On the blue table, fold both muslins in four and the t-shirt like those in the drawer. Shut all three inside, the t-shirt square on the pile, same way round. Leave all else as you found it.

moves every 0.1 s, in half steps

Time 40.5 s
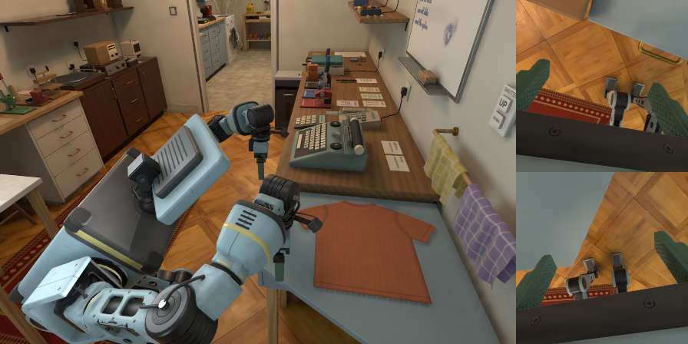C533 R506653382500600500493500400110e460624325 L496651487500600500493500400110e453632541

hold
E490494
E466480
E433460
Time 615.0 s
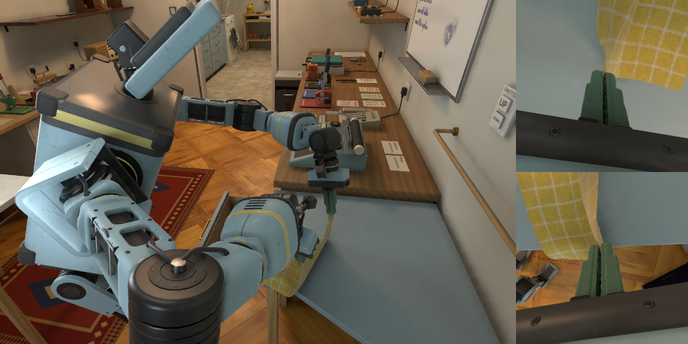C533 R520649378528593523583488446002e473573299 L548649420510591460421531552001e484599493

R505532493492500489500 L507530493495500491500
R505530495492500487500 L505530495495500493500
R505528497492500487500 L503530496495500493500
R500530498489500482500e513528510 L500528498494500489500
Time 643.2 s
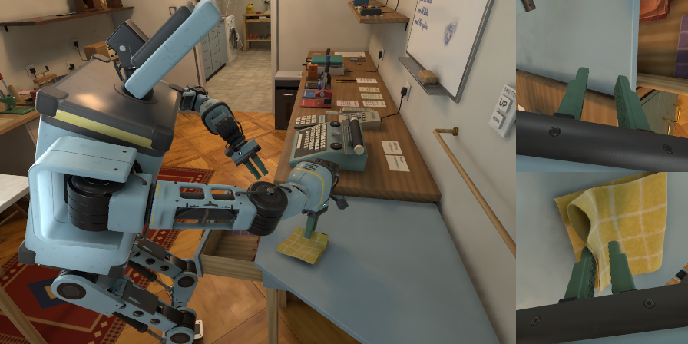C533 R532675424478591466449460424016e496610383 L497652479558574465437567538030e426606564

R510502514509500495500
R513502522511500492500
R518502527514500490500
R520500531516500490500
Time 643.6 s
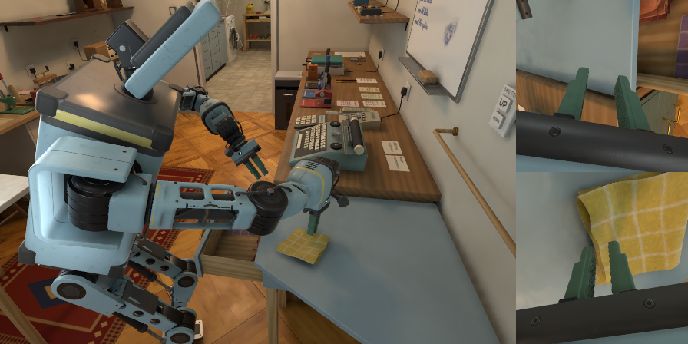C533 R536675429483595475447470421016e496610383 L497652479558574465437567538030e426606564

R520498531518500489500
R515492522516500490500
R508486511511500492500
R507478507511500494500
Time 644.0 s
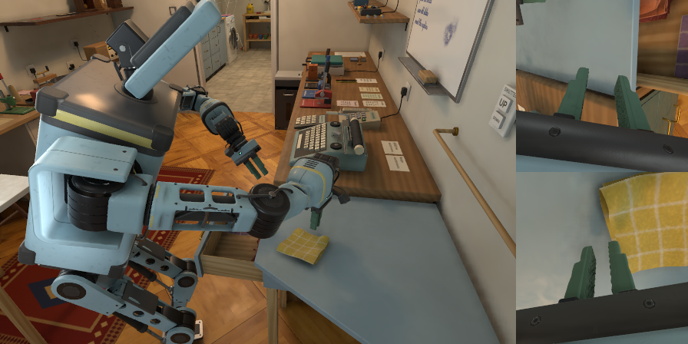C533 R538673433490598484445481418016e497610380 L497652479558574465437567538030e426606564

R505470505511500494500
R503462505509500493500
R501462504509500495500e510482473
R502468502507502497500
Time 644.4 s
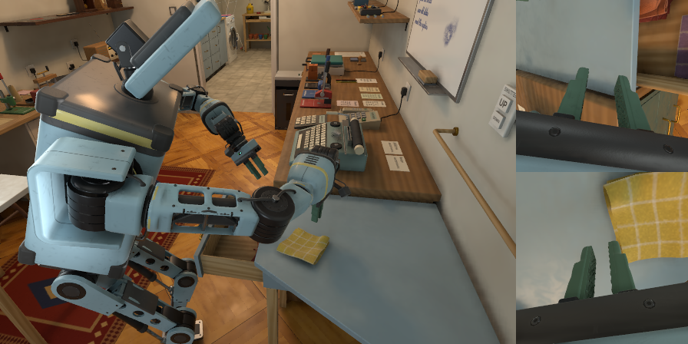C533 R539665434495600493445491417016e499607374 L497652479558574465437567538030e426606564

R500474500505502497500
R500486500
R500496500
hold
hold
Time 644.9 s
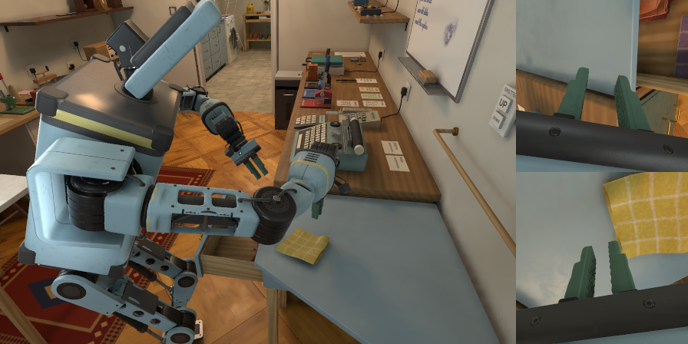C533 R539662434496600494444493417016e500606372 L497652479558574465437567538030e426606564

R499500496505498497500
R495500491511498494518
R490502484516500490500
R487502482520500489524
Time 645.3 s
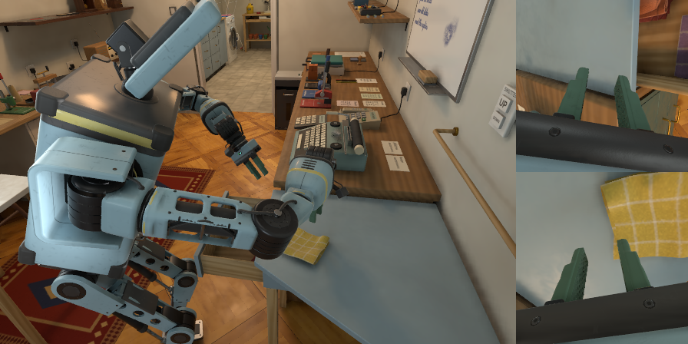C533 R538662432502600503445504417041e500608364 L497652479558574465437567538030e426606564

R487502482522498487500
R487500480524498485512
R487500480525500483500
R487502480525500483500
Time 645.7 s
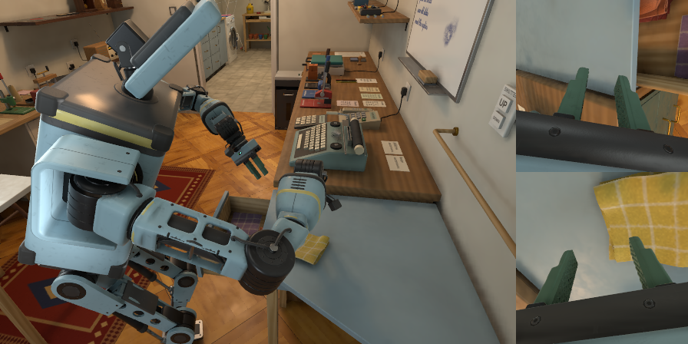C533 R535663427515597521447526419059e497613347 L497652479558574465437567538030e426605564

R487506482524498485500
R489512482522498487500
R488524484520498489500
R490532486518498491505e473520453
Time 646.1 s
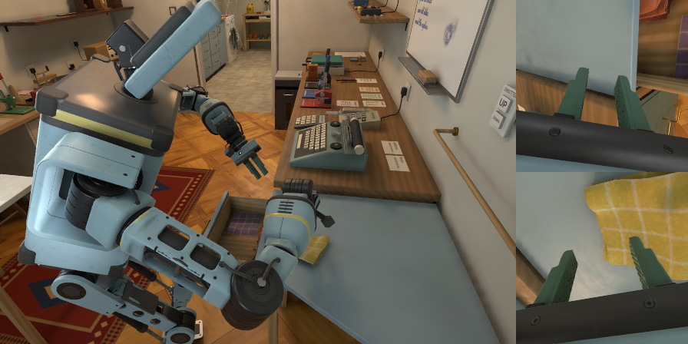C533 R532667424523590537451544424059e490619333 L497652479558574465437567538030e426605564

R492532489513498492500
R495524491509498493500
R497514495
R498504498502500498500
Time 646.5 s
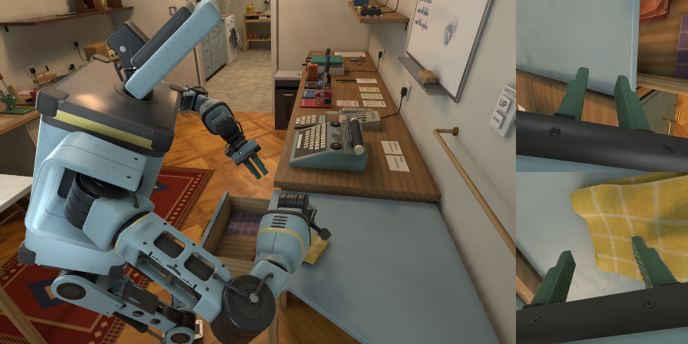C533 R531671422527587542454550426064e486622328 L497652479558574465437567538030e426606564

R500500500
hold
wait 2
R500506500
R500510500
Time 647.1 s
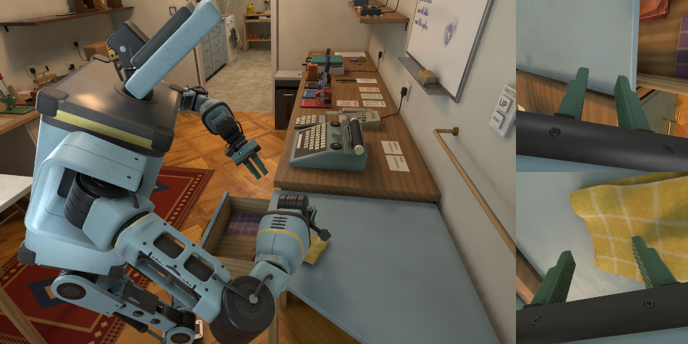C533 R531672422527586542454550427064e486622328 L497652479558574465437567538030e426606564

R500512500
R500510500
R500508500
hold
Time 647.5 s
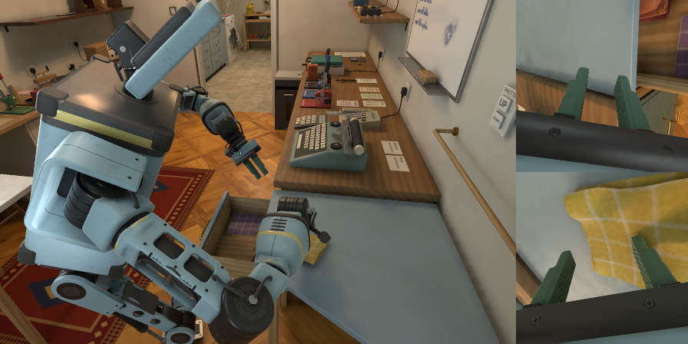C533 R531673422527586542454550427064e485623328 L497652479558574465437567538030e426606564

hold
hold
R500502500
R500506500
hold
hold
R500508500
R500510500
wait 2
R498510498
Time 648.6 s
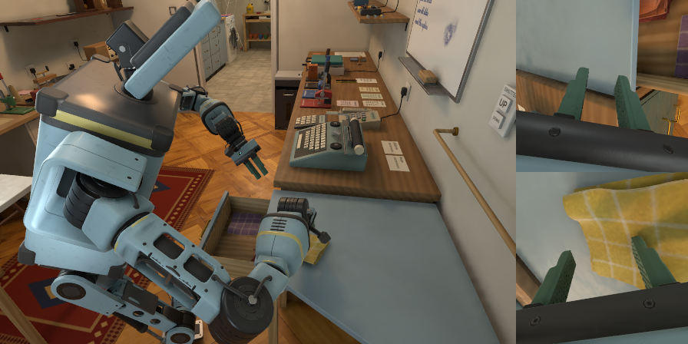C533 R531674422527587542454550427064e485623328 L497652479558574465437567538030e426606564

R497510493
R494508489
R491508482
R489508480
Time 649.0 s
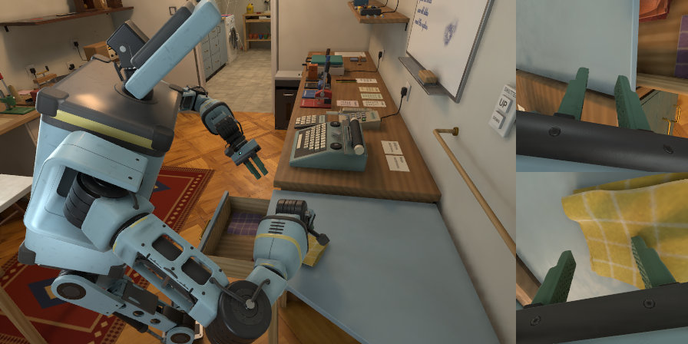C533 R530674420527586543454551427063e484623326 L497652479558574465437567538030e426606564

R489508480
R491508480
R491506480
R492506483
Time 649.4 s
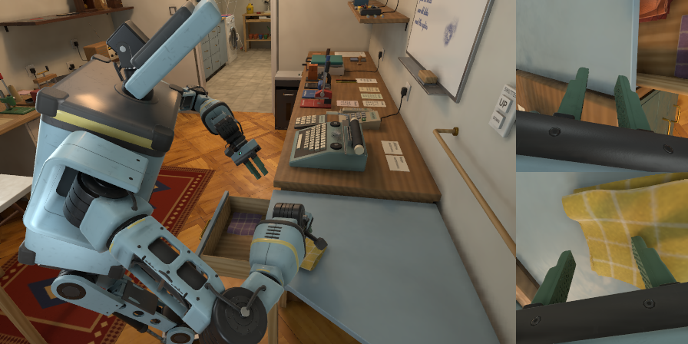C533 R528674416527586543454551427064e482623322 L497652479558574465437567538030e426606564

R496506487
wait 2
R498506498
hold
R499506496
R495506491
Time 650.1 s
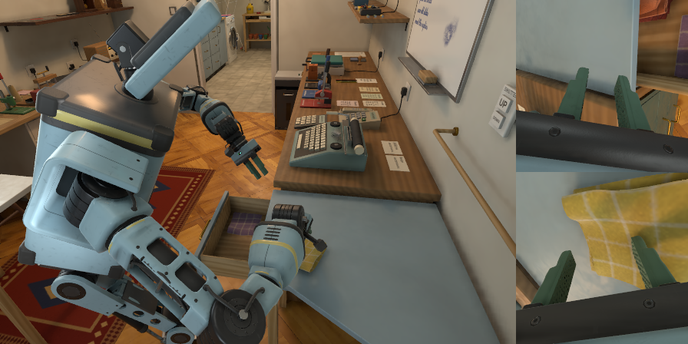C533 R528674415527586543454551427064e482623321 L497652479558574465437567538030e426606564

R492506485
R489506476
R486506470
R483506467
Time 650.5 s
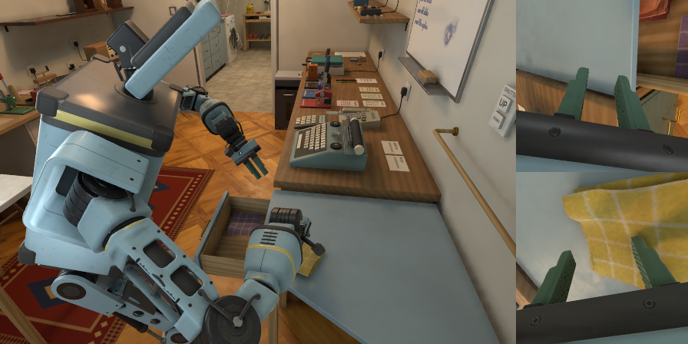C533 R525674411527586543454551427064e479622317 L497652479558574465437567538030e426606564

R483506465e482486469
R481506463
R481506463
R481506465
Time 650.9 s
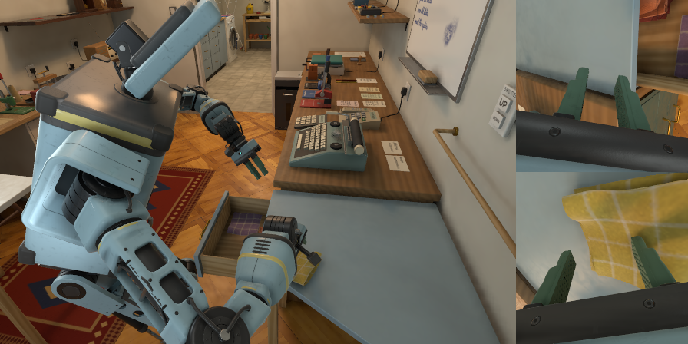C533 R522674404527586543454551427064e475619310 L497652479558574465437567538030e426605564

R483506463
R483506465
R484506469
R488504474
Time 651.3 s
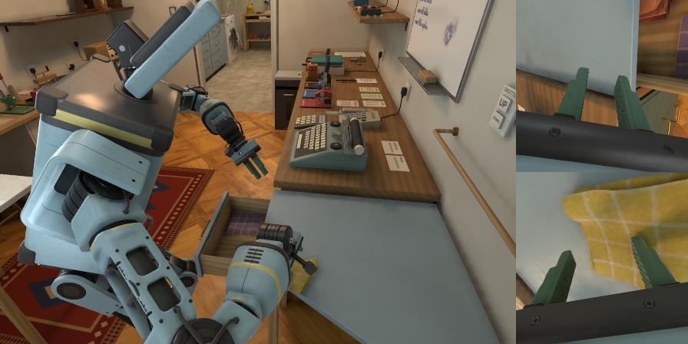C533 R518674397527586543454551427064e470617304 L497652479558574465437567538030e426606564

R491504480
R494506489
hold
hold
hold
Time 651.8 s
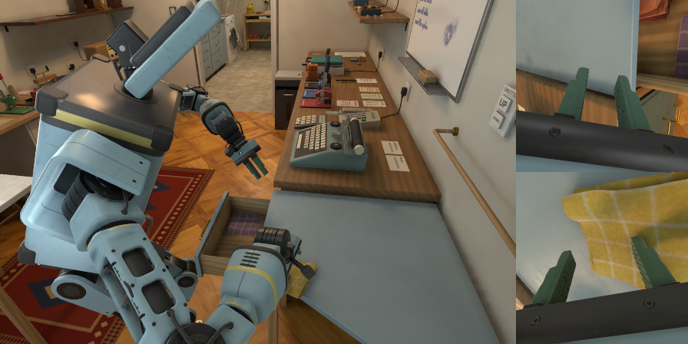C533 R517674395527586543454551427064e468616302 L497652479558574465437567538030e426605564

R499492496502500500500
R497480493504500499500
R497468493509502495500
R495464491511502494500
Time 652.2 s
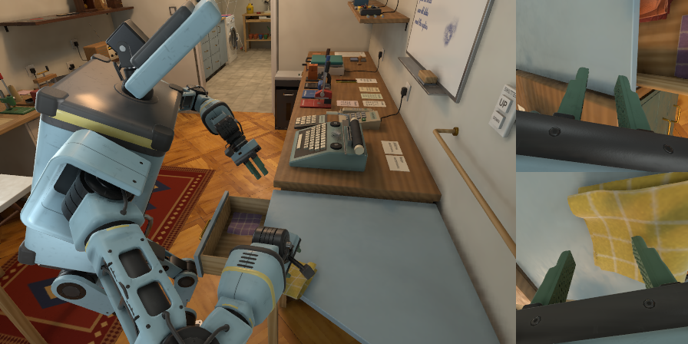C533 R516670394529584545455554429064e467614300 L497652479558574465437567538030e426606564

R490474482511502492500
R486486474514502490500
R479494465516502490500
R474494456516502490500
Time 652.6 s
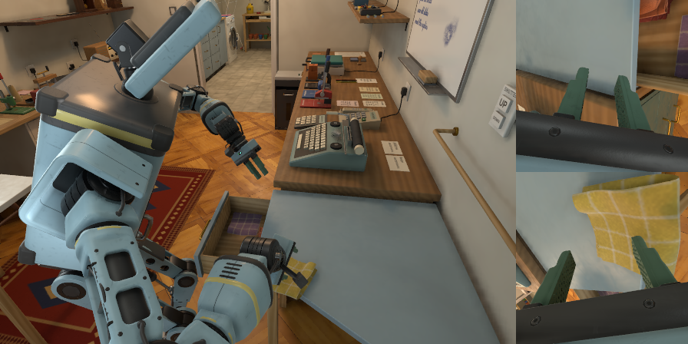C533 R513666388536577553458564436064e458609292 L497652479558574465437567538030e426605564

R471494451516502490500
R471496451518502490500
R474498458518502490500
R480498469516502490500
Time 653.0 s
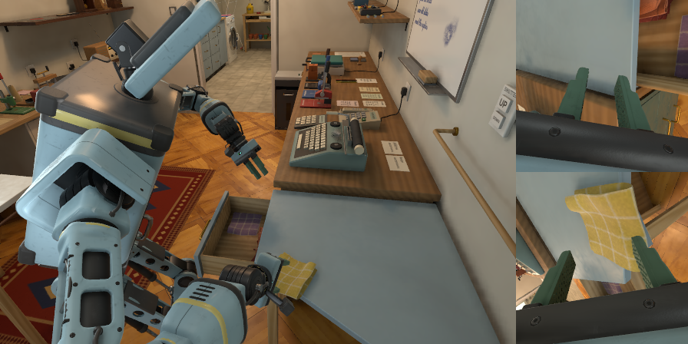C533 R507665378542567561462575445064e445599284 L497652479558574465437567538030e426605564

R487504482516502488500
R493516493516500488500
R494528499516500490500
R496534501513500492500
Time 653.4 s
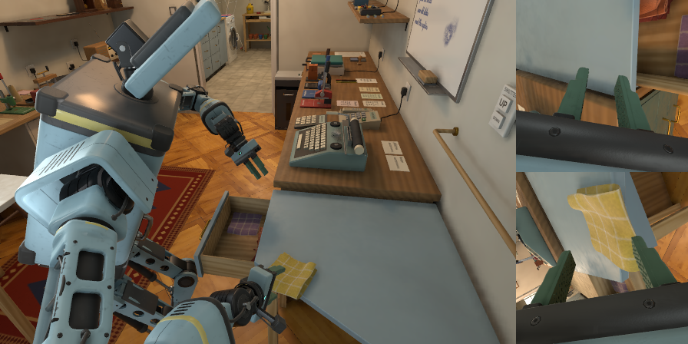C533 R505668375548555568469584455064e440599283 L497652479558574465437567538030e426605564

R498538502511500494500
R500536502511500492500
R500534502514500490500
R507526507511500492500
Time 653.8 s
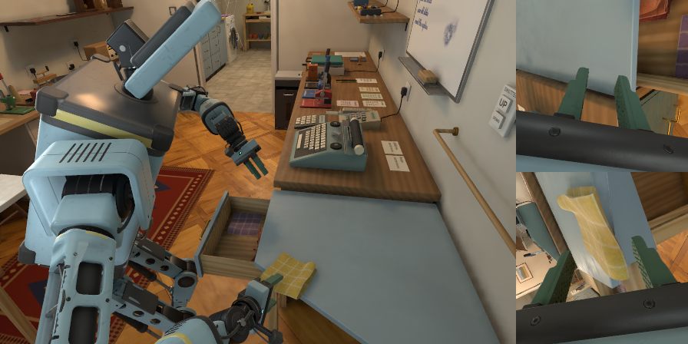C533 R505676376551545573474589463064e433612285 L497652479558574465437567538030e426605564

R515514518
R520504527
R518502527
R511502518
